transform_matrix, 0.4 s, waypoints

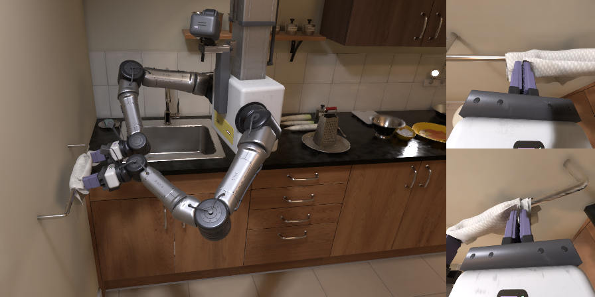R 592 -36 1057, 95 -18 -26, -24 -95 -20, 4. L 625 142 1057, 95 -18 -26, -23 -96 -17, 3. Base. Camera 606 1232 1724, -35 -82 -46, -93 37 5
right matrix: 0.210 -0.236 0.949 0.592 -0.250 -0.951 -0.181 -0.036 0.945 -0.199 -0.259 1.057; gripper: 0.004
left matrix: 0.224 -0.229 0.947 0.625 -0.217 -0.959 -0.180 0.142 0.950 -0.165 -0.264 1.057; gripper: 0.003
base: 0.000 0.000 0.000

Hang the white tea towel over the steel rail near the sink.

right matrix: 0.210 -0.237 0.949 0.592 -0.251 -0.951 -0.182 -0.036 0.945 -0.199 -0.259 1.057; gripper: 0.000
left matrix: 0.203 -0.225 0.953 0.625 -0.215 -0.960 -0.180 0.141 0.955 -0.168 -0.243 1.055; gripper: 0.004
